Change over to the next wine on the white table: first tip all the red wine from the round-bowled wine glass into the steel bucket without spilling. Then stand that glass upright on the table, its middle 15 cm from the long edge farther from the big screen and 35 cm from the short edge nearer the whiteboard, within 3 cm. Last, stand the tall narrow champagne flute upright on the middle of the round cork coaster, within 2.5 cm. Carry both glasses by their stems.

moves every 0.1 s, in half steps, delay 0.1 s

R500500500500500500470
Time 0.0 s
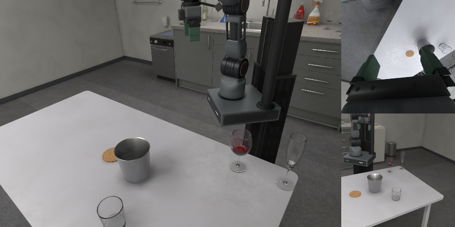C531 R516550474500600501511501401094e571527532

R503512496499502496500
R507528493500506490500
R512552488498510479500
R520576479495514471500
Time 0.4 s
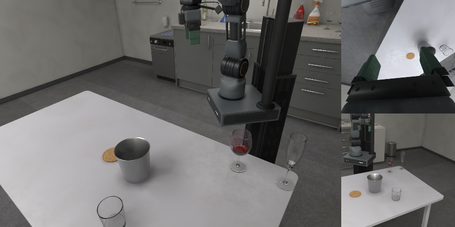C531 R518556473509600499506499400082e571527532

R525592472492520464500
R528602467487522461500
R531606463483524460500
R531606461481524460500
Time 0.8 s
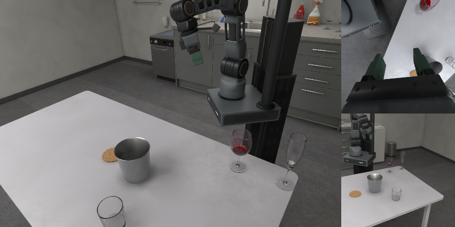C531 R524578465536593487488491401064e568528530

R531604461479526460500
R529602463479528462500
R529602463479528462500
R527602462479528462500
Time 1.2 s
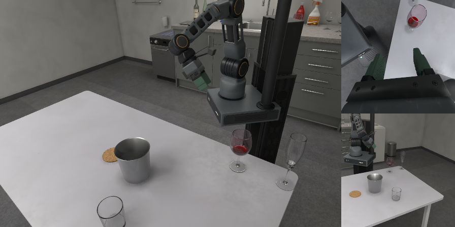C531 R531601457556575464464483408064e562530525

R527600464480530464500
R526598466482532466500
R526596468482532466500
R526598470482532464500
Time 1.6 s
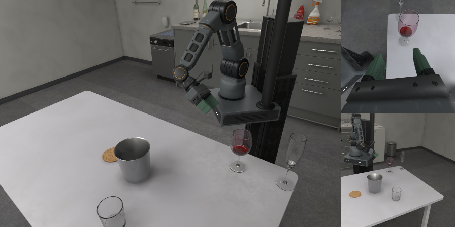C531 R537623449562551441439484422064e550535516

R525596472482532466500
R525594472482534466500
R528592470483532469500
R526584470487526473500
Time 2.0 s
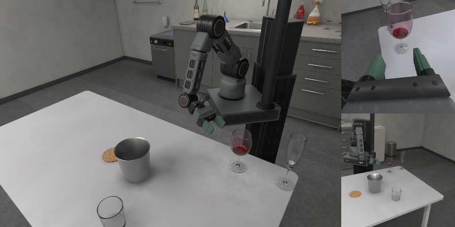C531 R543644443555527421419495441064e536550501

R521566473489518482500
R516544479494512491500
R511524486497506495500
R505508493
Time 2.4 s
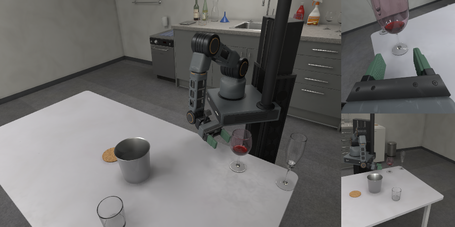C531 R547655438549518415413500450064e533562492

hold
hold
R500500500
R506502489
R514504476
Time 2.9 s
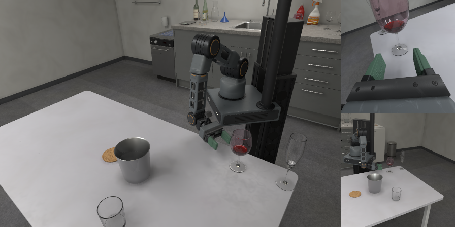C531 R547655438549517415413500450064e533563491

R525506462
R534508449
R537510442
R537510442500500500468
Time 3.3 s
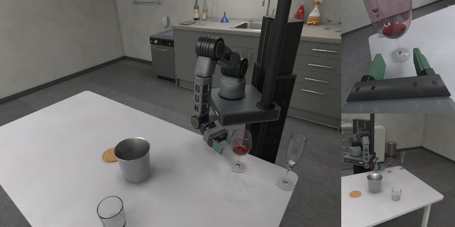C531 R553656428549517415414500450064e540565484

R532508449
R524508460
R516506470
R511502482500500500460
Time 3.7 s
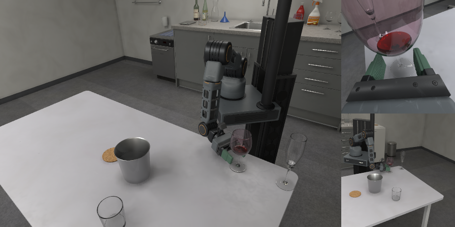C531 R559658418550517415414500450057e545568479

R506500491500500500460
R502500498500500500460
R500500500500500500465
hold
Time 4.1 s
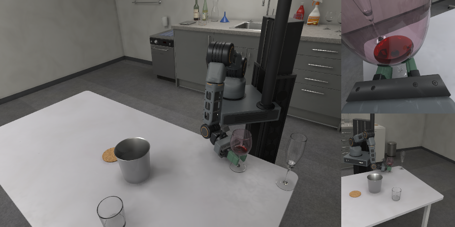C531 R560659416550517415414500450021e546568478

hold
hold
hold
hold
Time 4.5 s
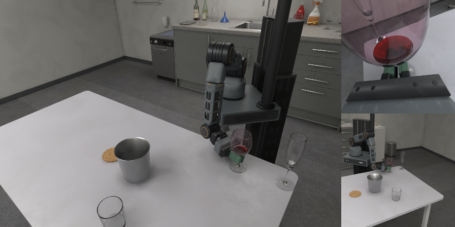C531 R560659416550517415414500450007e546568478

hold
R498484500
R496468499500502500500
R486460497500506498500
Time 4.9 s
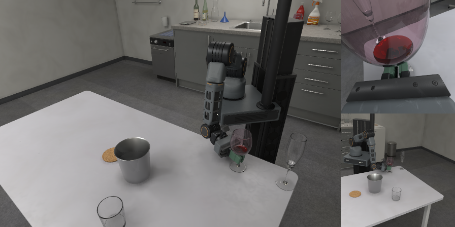C531 R560656416549518415413500450007e547565480

R473462493503510496500
R452470487503516492500
R432480484504524491500
R414492478504530489500
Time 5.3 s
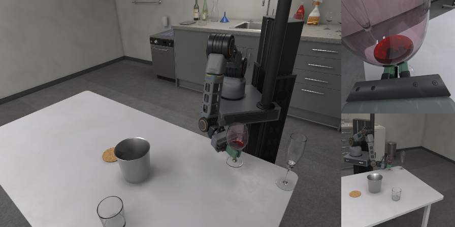C531 R552649414541517411409505459007e545561484

R407494477504534487500
R403494476505536485500
R401492476503536484500
R402488478503534484500
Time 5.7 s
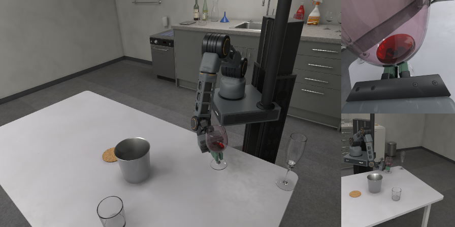C531 R531648409519518404403516483007e541562485

R404484481501534484500
R404478481501536482500
R404478481500536480500
R408478481498534479500
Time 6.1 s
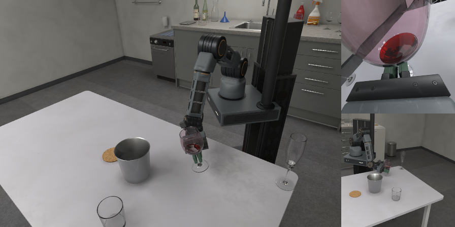C531 R510644404496518402405529509007e538562487

R410480482498532479500
R419482485498530479500
R433488488495526483500
R453492491496518487500
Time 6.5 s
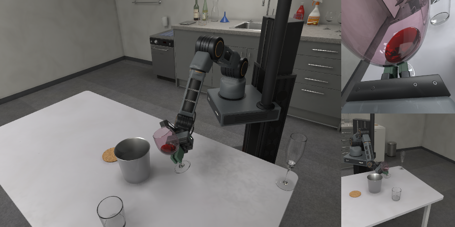C531 R492641400477518404415544529007e536564487

R469494494497512491500
R484496497
hold
R500500500500500500500
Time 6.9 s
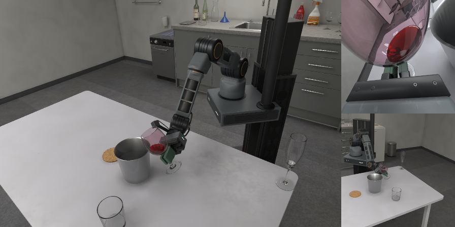C531 R486640399471518406420549534007e535565487

hold
R500498500500500498500
R502494498497502491500
R502490498495504485500
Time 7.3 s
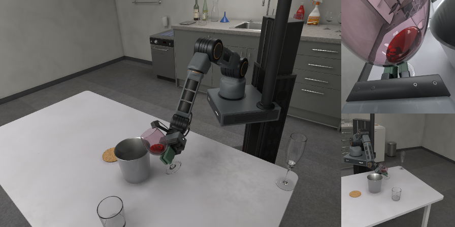C531 R486640399471518406421551535007e535565487

R501484496491504474500
R499476496488506463500
R501474494487508457500
R503474492486508455500
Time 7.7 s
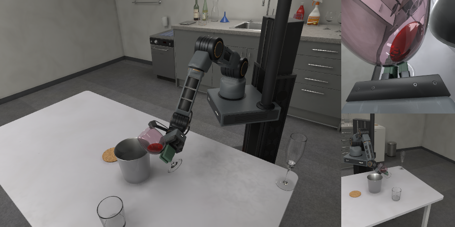C531 R486636398470518406436570533007e536563488

R501474492485508459500
R499476494488506463500
R501480496490506468500
R501482496491506472500
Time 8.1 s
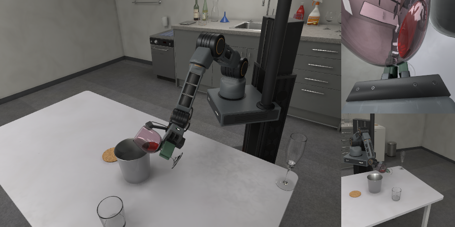C531 R486631397471518406463589528007e538560489

R501484496492504476500
R499486496493504481500
R496488497495504481500
R498488498495502483500
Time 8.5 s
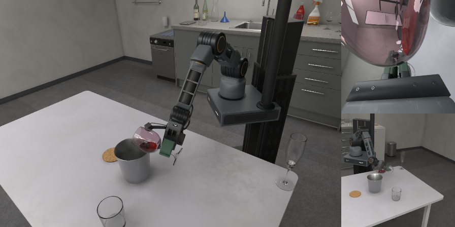C531 R486628396470518406481595524007e539559490

R498488500495502483500
R496486499495504483500
R494486497493504482500
R494486497493504482500
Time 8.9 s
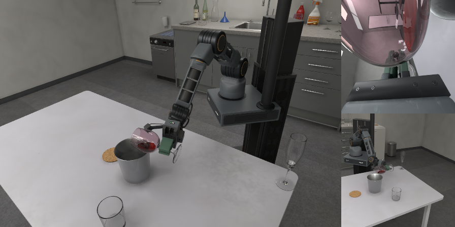C531 R485625395471518406495598520007e539558490

R494488499495504483500
R494486501495502483500
R494488501495502483500
R492486501495504483500
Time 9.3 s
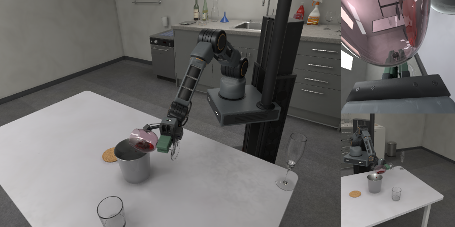C531 R484622395471518406509598516007e539557491

R492484501495504485500
R490484500495504483500
R487484502493504481500
R485482503494504479500
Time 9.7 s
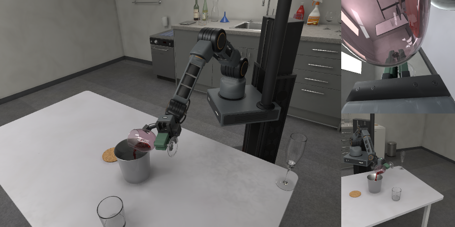C531 R482619395470518406523597511007e539556492

R483478503492504476500
R479474504491504472500
R475472506489506470500
R472470507489506470500
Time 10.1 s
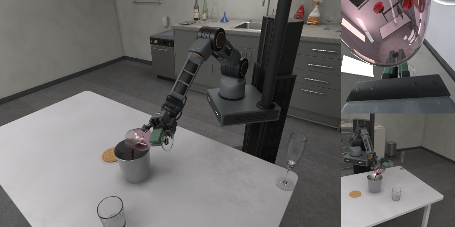C531 R477614396471518406542591504007e538555494

R479474506492504474500
R485482505495504481500
R491488503
R498496500498500498500
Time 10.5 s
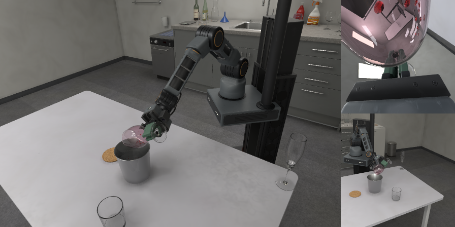C531 R473610397470518406557582497007e537555495

R500500500
hold
hold
hold
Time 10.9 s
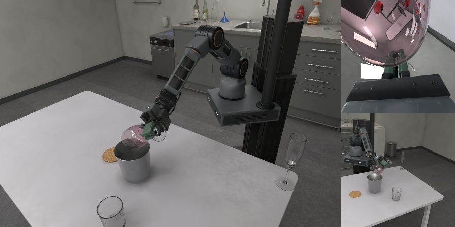C531 R473609397471517406558582497007e537555495

hold
hold
R509508497504498511500
R519520495508496522500
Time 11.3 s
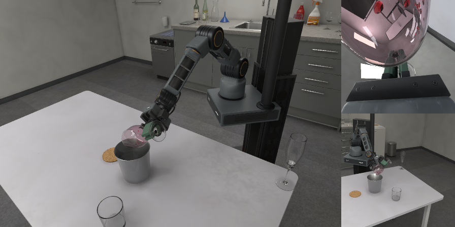C531 R473610397471518406557582498007e537555495

R530530493510496534500
R534538494513494543500
R536542494516490548500
R533540496517490552500
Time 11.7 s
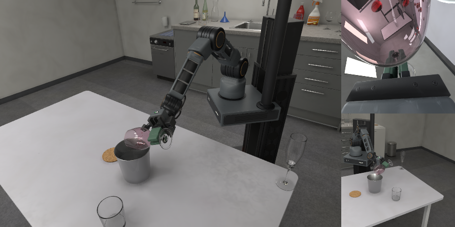C531 R480617395470518406532594508007e539556492

R527538499517490554500
R522538504517490554500
R522536512517488554500
R529532519517486554500
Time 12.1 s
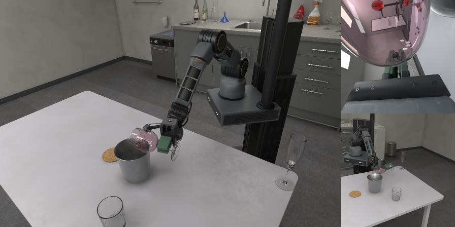C531 R485626395470518406492597521007e539558490

R543530532514482555500
R553530544514478555500
R556530549514476555500
R556532549512476557500
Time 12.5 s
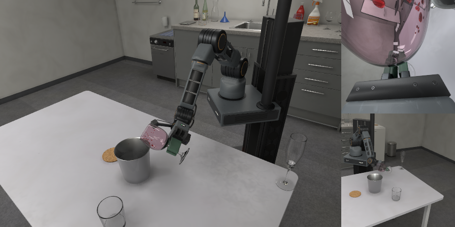C531 R495633403477517404450582527007e540556491

R555530547510478557500
R553526544510478557500
R555520545510478557500
R555516547508478556500
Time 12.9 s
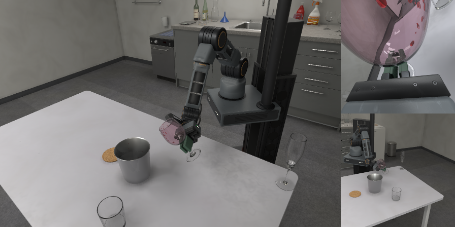C531 R507639414486517403416550521007e540555493

R557518547506478556500
R553522544503480551500
R542534536502482543500
R530544528503488531500
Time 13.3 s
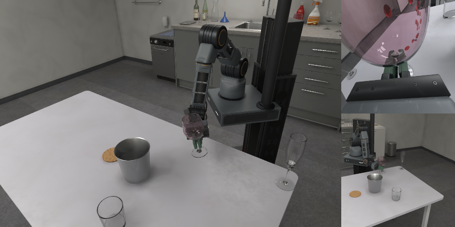C531 R519643424494517402401512508007e539555493

R518550515501494516500
R507552505501496506500
R502544500500498502500
R500532500
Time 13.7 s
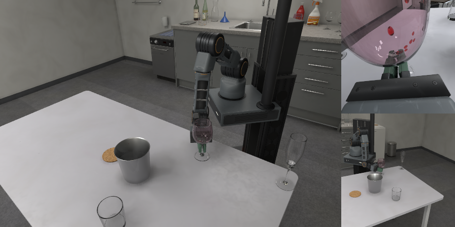C531 R523654426497517402400500503007e535564488

R500522500
R500514500
R500506502
R500502500
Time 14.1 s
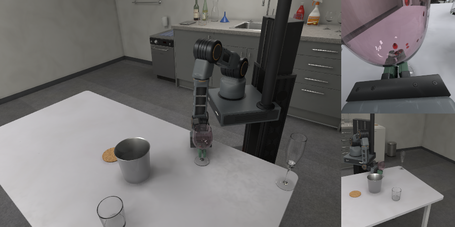C531 R523659426497517401400500503007e534567487

R500502500
hold
R500502500500500502523
hold
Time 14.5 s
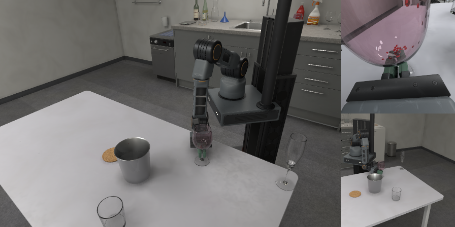C531 R523659426497517402400500503007e534567487

hold
R500500500500500500500
hold
hold
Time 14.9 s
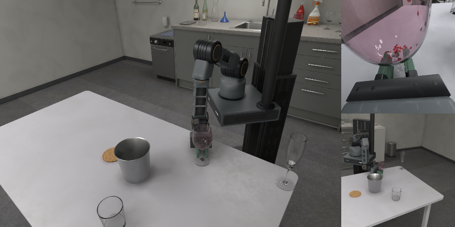C531 R523659426497517402400500503030e534567487

hold
hold
R501496518500500500534
R501494539
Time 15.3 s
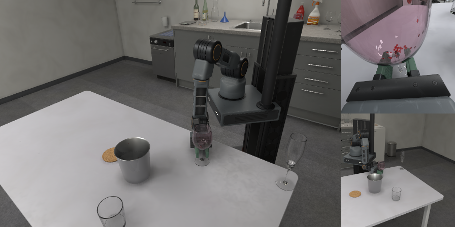C531 R523659427497517402400500503030e534566488

R507490552502498500500
R515492553504494501500
R529498540508488499500
R545506520514482501500
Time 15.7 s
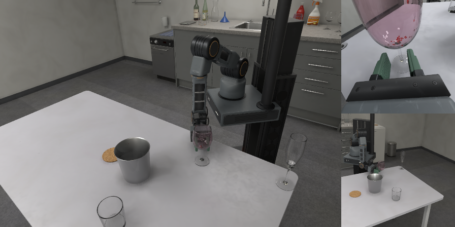C531 R525657438499519402400500500049e532562493

R565510498518474501500
R585510481520466502500
R597500467516462503500
R606484456508462501500
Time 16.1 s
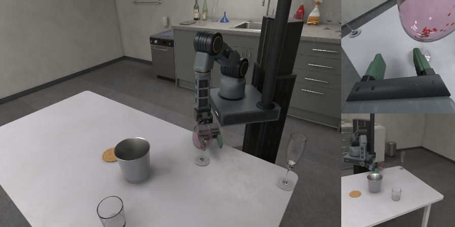C531 R541659436520532407402500479064e540558490

R607468448498470500500
R605460448492478497500
R607460450491484496500
R606464454489492494500
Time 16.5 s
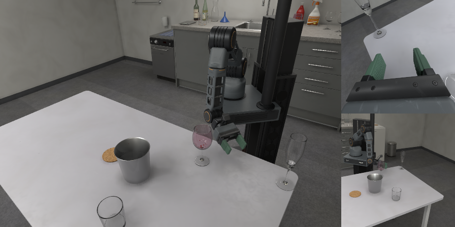C531 R565652425539531413409500459064e555553485

R597476459489498494500
R580488460491500496500
R555502467
R531510475498500498500
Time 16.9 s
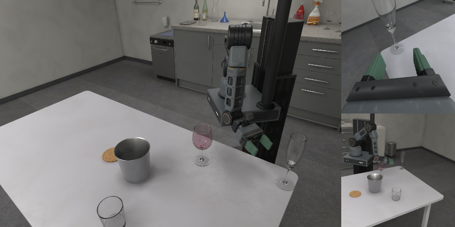C531 R584648416542524412410500457064e568554480

R513508486
R503504496
hold
hold
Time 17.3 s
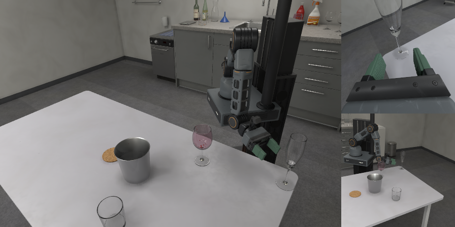C531 R587649413542523412410500457064e569556479

R504502489
R511506475
R519512461
R525514452
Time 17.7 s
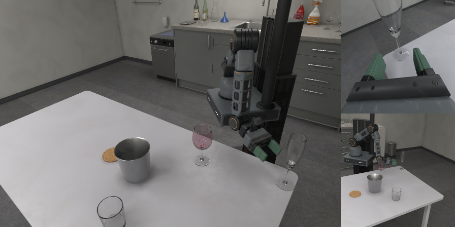C531 R589650410542523412410500457064e571558477

R528514444
R529516442498500500468
R523514449
R517510460
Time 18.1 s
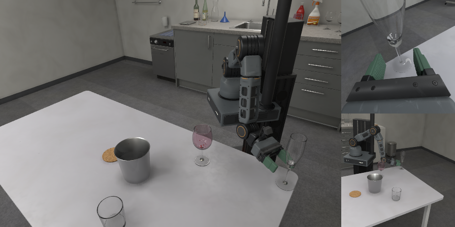C531 R595654397542522412410500457064e576565472

R513506474
R509504481502500500460
R504502491500500502460
R502500498500500502460
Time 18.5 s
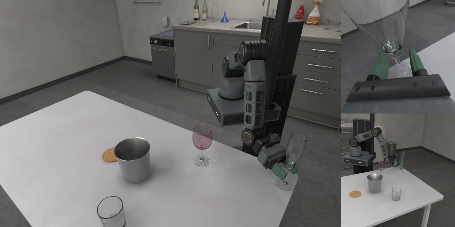C531 R597655391542523412410500457039e577567471

R500500500500500500465
R500498500
hold
hold
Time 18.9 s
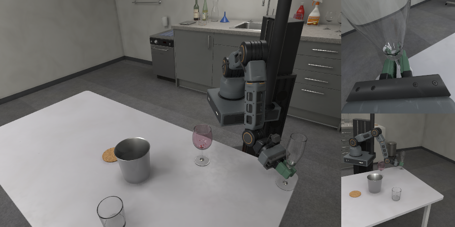C531 R597655391542523412410500457008e577567471

hold
hold
hold
R497482504
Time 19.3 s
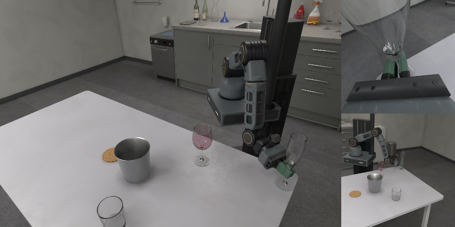C531 R597655391542523412410500457007e577567471

R492466509
R480460523500502500500
R462466540
R442470561500502500500
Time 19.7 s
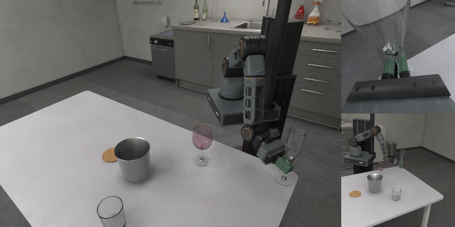C531 R594649395541523412409500458007e575559476

R427476578500504500500
R419480587500504500500
R415484588500504500500
R413488588500504500500
